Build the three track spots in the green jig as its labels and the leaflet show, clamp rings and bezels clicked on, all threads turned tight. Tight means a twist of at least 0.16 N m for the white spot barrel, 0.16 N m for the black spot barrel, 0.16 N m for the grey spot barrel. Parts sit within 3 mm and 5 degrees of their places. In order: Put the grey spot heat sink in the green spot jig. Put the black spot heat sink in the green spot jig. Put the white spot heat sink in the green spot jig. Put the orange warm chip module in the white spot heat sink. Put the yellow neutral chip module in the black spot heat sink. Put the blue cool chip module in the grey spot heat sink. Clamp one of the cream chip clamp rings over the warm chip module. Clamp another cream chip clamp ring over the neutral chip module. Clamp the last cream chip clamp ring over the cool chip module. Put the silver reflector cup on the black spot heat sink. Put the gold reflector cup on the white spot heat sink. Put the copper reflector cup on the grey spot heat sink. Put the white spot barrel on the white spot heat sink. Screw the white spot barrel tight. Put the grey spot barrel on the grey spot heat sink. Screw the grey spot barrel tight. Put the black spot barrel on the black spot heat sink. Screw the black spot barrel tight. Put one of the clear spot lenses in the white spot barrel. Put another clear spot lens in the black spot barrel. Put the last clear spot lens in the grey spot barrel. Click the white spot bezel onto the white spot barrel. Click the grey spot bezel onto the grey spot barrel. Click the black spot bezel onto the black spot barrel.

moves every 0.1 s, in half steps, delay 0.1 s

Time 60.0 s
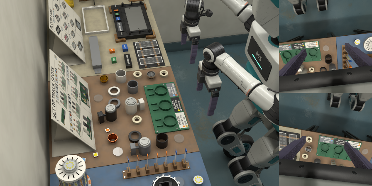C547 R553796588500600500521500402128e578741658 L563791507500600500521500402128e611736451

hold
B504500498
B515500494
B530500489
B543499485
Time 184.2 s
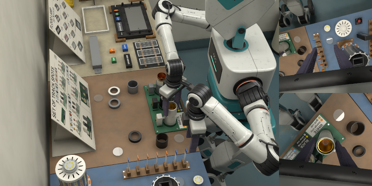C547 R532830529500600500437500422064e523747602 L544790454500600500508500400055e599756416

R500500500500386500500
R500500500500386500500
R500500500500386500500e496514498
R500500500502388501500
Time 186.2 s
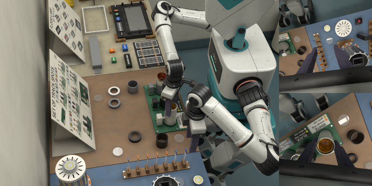C547 R532830529500600500443500418054e522749602 L544790454500600500508500400055e599756416

R500504500500616500500
R500504500500616500500
R500504500500614500500e514470494
R500504500500614500500
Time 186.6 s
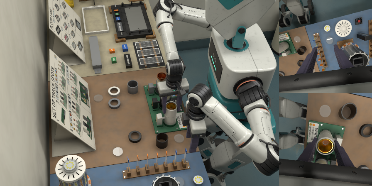C547 R532830529500600500400500490054e524743601 L544790454500600500508500400055e599756416

R500504500500616500500
R500504500500616500500
R500504500500614500500
R500504500500614500500e522466487
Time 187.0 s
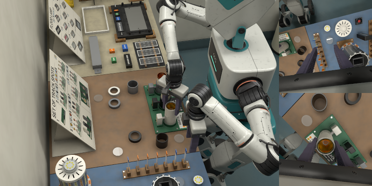C547 R532830529500600500428500569054e528737599 L544790454500600500508500400055e599756416

R500504500500614500500
R500504500500616500500
R500504500500616500500
R500504500500614500500
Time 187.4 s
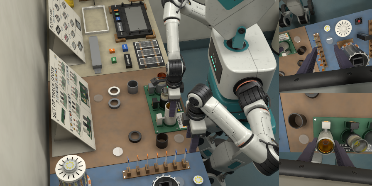C547 R532831529500600500506500600054e533729596 L544790454500600500508500400055e599756416

R500504500500614500500
R500504500500614500500e540464473
R500504500500614500500
R500504500500616500500
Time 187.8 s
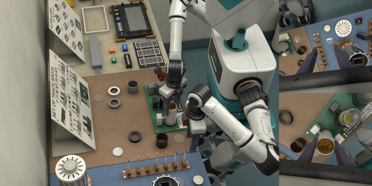C547 R532831529500600500580500561054e540722592 L544790454500600500508500400055e599756416

R500504500500604500500
R500504500500562500500
hold
hold
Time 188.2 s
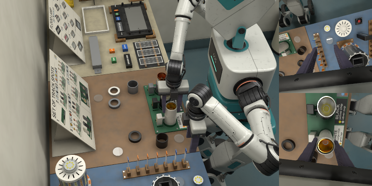C547 R532831529500600500600500504054e548717586 L544790454500600500508500400055e599756416

R500500500500500500500
hold
hold
hold
hold
R500500500500500500510
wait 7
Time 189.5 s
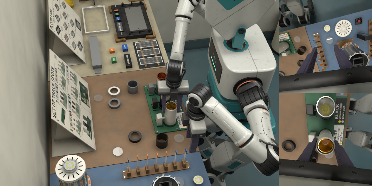C547 R532831529500600500600500504063e548717586 L544790454500600500508500400055e599756416

hold
hold
R500500500500486500500
R500502500500460500500
R500504500500432500500
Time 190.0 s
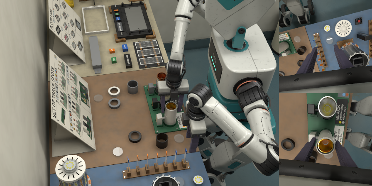C547 R532831529500600500599500512064e548717587 L544790454500600500508500400055e599756416

R500502500500406500500
R500500500500392500500
R500500500500386500500
R500500500499386502500
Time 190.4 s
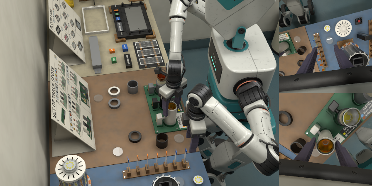C547 R532831529501600500558500581064e538724593 L544790454500600500508500400055e599756416

R500500500499386502500
R500500500502384501500
R500500500502384501500
R500500500500386500500
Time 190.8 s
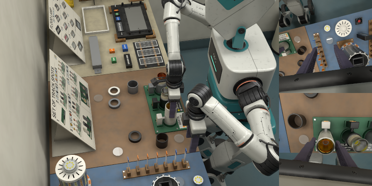C547 R532831529500600500486500599064e533729596 L544790454500600500508500400055e599756416

R499500502500386500500
R499500502500386500500
R500500500500386500500e483528512
R501500498500386500500
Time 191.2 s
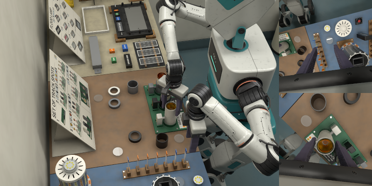C547 R532831529500600500416500554064e528737599 L544790454500600500508500400055e599756416

R501500498500384500500
R500500500500384500500
R499500502500386500500
R500500500500386500500e491522504
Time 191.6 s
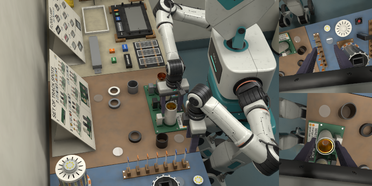C547 R532831529500600500408500461064e524745602 L544790454500600500508500400055e599756416

R502500501500386500500
R500500500502384501500
R500502500502384501500
R500502500500386500500
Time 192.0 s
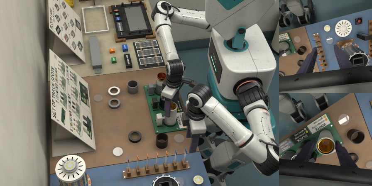C547 R532831529500600500461500408064e522749602 L544790454500600500508500400055e599756416

R500500500500386500500e495516502
R500500500500384500500
R500500500500384500500
R500500500500406500484
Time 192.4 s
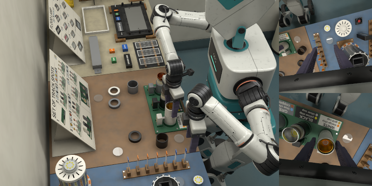C547 R532831529500600500544500410064e521753603 L544790454500600500508500400055e599756416

R500500500502452501500
hold
hold
hold
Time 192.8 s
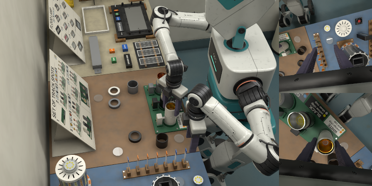C547 R532831529500600500570500429054e520756603 L544790454500600500508500400055e599756416

hold
R500500500500512500500
R500500500500538500493
R500500500500568500504
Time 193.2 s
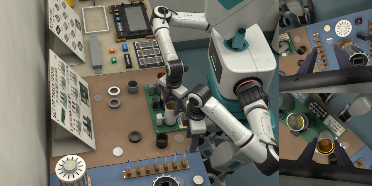C547 R532831529500600500565500424054e520756603 L544790454500600500508500400055e599756416

R500502500500596500500e505480498
R500502500500612500500
R500502500500616500500
R500502500500616500500
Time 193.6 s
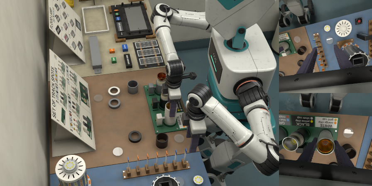C547 R532831529500600500498500400054e521752602 L544790454500600500508500400055e599756416

R500502500500616500500e507478499
R500502500500616500500
R500502500500616500500
R499502502500616500500e511472496
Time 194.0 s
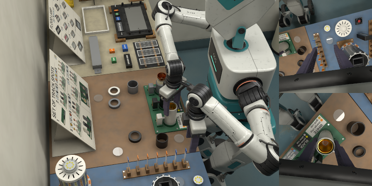C547 R532831529500600500416500446054e523747602 L544790454500600500508500400055e599756416

R499502502500616500500
R500502500500618500500
R500502500500618500500
R500502500500616500500
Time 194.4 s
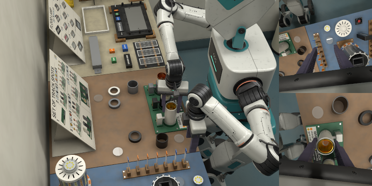C547 R532831529500600500405500531054e526740600 L544790454500600500508500400055e599756416

R502502501500616500500e520464488
R502502501500606500500
R502502501500582500500
R500502500500564500500
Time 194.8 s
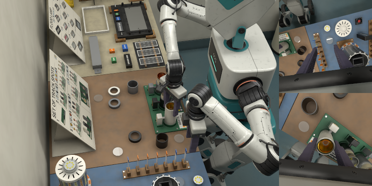C547 R532831529500600500447500585054e529735599 L544790454500600500508500400055e599756416

R500502500500558500500
R499502502500558500500
R501502503500560500500
R500502500503550499500
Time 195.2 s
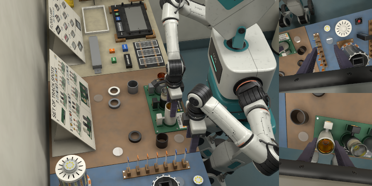C547 R532831529500600499487501599054e531731597 L544790454500600500508500400055e599756416

R500502500503526499500
hold
hold
R499502502500504500512
hold
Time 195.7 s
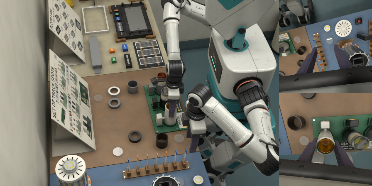C547 R532831529500600500503500600054e533730596 L544790454500600500508500400055e599756416

hold
hold
R500496500
R500480500
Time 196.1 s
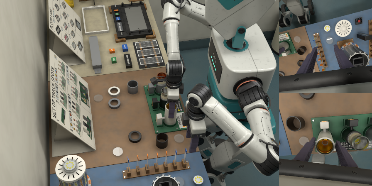C547 R532831529500600500505500600066e533730596 L544790454500600500508500400055e599756416

R500458500500498500503
R494432504500492500500
R489416512500484500500
R471428535500462500500
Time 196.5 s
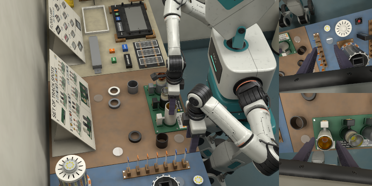C547 R532823529500600500502500600069e534727599 L544790454500600500508500400055e599756416

R453456557500438500500
R445488564500424500500
R448508563500420500500e480532562
R452518559502418501500
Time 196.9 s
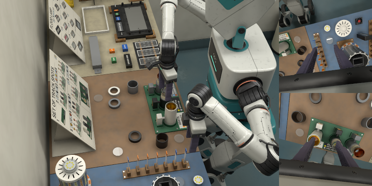C547 R522812541500600499455501589069e531730616 L544790454500600500508500400055e599756416

R454522555502416501500
R456524552502416501500
R457524550500418500500
R459524549500418500500
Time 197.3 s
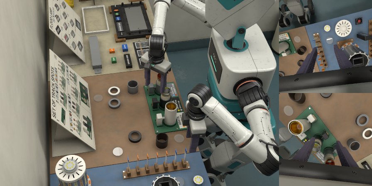C547 R512817553500600500411500546069e527739627 L544790454500600500508500400055e599756416

R457524550502416501500
R456524552502416501500e499530538
R455526553500418500500e501530538
R453530557500418500500e502536541
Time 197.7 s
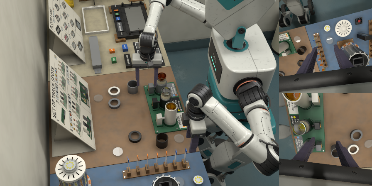C547 R504822563500600500400500493069e526745634 L544790454500600500508500400055e599757416

R449534561499418502500e503534538
R445540564502424501500
R449546561502434501500
R465546543500456500500
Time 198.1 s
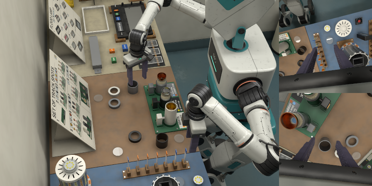C547 R493829576500600500421500438069e527753642 L544790454500600500508500400055e599757416

R484540519499480502500
R496524504
R500510500502500501500
hold
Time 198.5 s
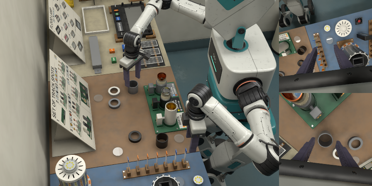C547 R488838582500600499436500423069e527758645 L544790454500600500508500400055e599757416

hold
R500516500
R502534501
R502542501
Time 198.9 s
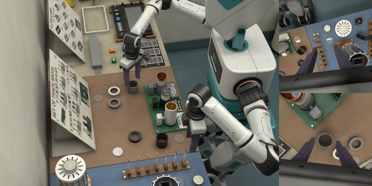C547 R488839582500600500436500423069e527759645 L544790454500600500508500400055e599757416

R500540500
R501530498
R500522500
R500512500
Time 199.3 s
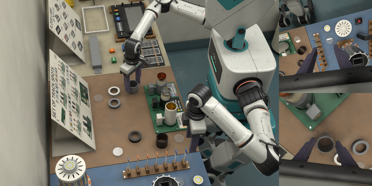C547 R488847582500600500436500424069e526763644 L544790454500600500508500400055e599757416

R500508500
hold
hold
R500500500500500500479
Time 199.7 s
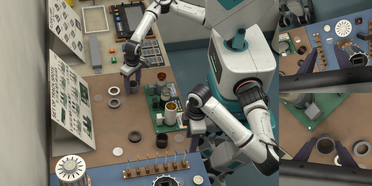C547 R488849582500600500436500424069e526764644 L544790454500600500508500400055e599757416

hold
hold
hold
hold
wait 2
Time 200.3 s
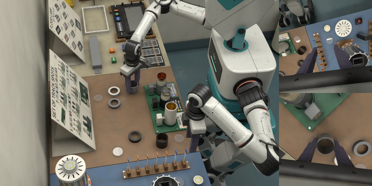C547 R488849582500600500436500424053e526764644 L544790454500600500508500400055e599757416

R500498500500500500494
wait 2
R500500500
R500498500
R500482500
R503462499
R507438499
R514418498e513454509
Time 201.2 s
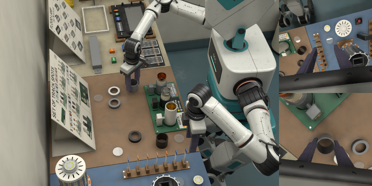C547 R488845582500600500436500424053e526762645 L544790454500600500508500400055e599757416

R530412498
R545414496
R561426495
R573436492
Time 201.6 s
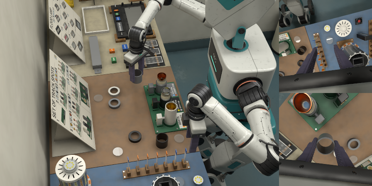C547 R496825581499600500436499424053e531751649 L544790454500600500508500400055e599756416

R583446491
R588456491
R590468490e519472512
R582482492e516476508
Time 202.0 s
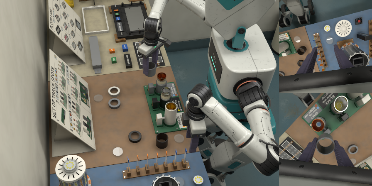C547 R512815579499600500436499423053e534746651 L544790454500600500508500400055e599756416

R552504495
R520524497
R504522497
hold
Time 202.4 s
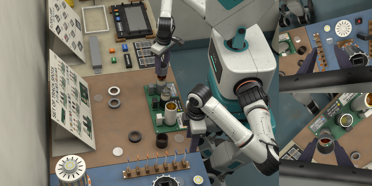C547 R523815578500600500436500424053e536744652 L544790454500600500508500400055e599756416

hold
R502516501
R502534501
R502544501
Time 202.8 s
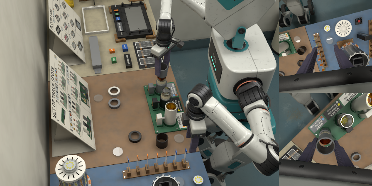C547 R524817578500600500436500424053e535745652 L544790454500600500508500400055e599756416

R502544501
R500540500
R498532499
R500522500
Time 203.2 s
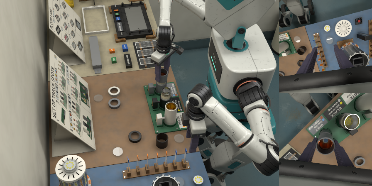C547 R524826578500600500436500424053e533750652 L544790454500600500508500400055e599756416

R500514500
R500508500
R500504500
hold
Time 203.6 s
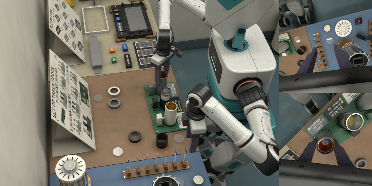C547 R524830578500600500436500424053e533751652 L544790454500600500508500400055e599756416

hold
R500502500500528500500e503490499
R500502500500560500500
R500504500500588500500
R500504500500606500500e504484497
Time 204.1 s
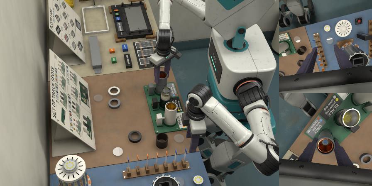C547 R524830578500600500421500439053e533750652 L544790454500600500508500400055e599757416

R500504500500616500500
R500504500500618500500
R500504500500618500500
R500504500500618500500e504482496
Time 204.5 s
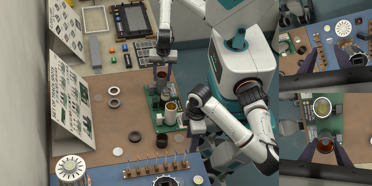C547 R524830578500600500401500517053e534747651 L544790454500600500508500400055e599756416

R500504500500620500500
R500504500500620500500
R500504500500618500500e505478494
R500504500500618500500
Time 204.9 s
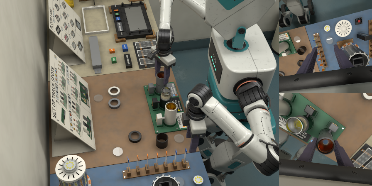C547 R524830578500600500451500587053e535743650 L544790454500600500508500400055e599756416

R500504500500618500500
R500504500500618500500e507478490
R500504500500618500500
R500504500500620500500
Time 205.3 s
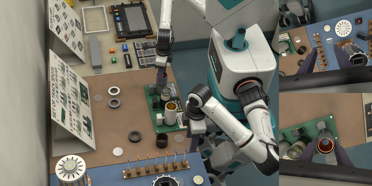C547 R524830578500600500536500593053e536738648 L544790454500600500508500400055e599756416

R500504500500620500500e509474487
R500504500500610500500
R500504500500568500500
R500504500500526500500
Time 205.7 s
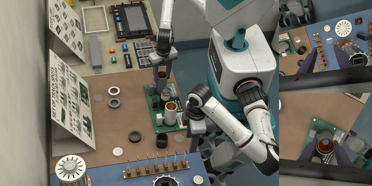C547 R524830578500600500594500533053e538733646 L544790454500600500508500400055e599757416

hold
hold
R500500500
hold
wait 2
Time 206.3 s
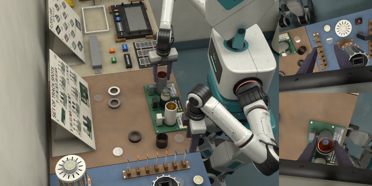C547 R524830578500600500598500522053e538732646 L544790454500600500508500400055e599757416

R500500500500500500510
hold
hold
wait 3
R500500500500498500500
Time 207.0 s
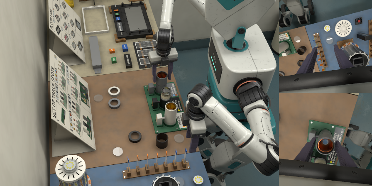C547 R524830578500600500598500522063e538732646 L544790454500600500508500400055e599756416

R500502500500476500500
R500504500500450500500
R500502500500422500500
R500500500500402500500
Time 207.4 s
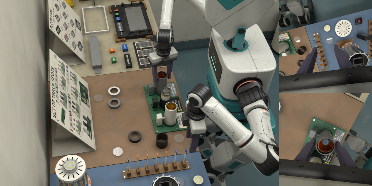C547 R524831578500600500589500546063e538734646 L544790454500600500508500400055e599756416

R500500500500394500500
R500500500500392500500e494518508
R500500500500390500500
R500498500499390502500
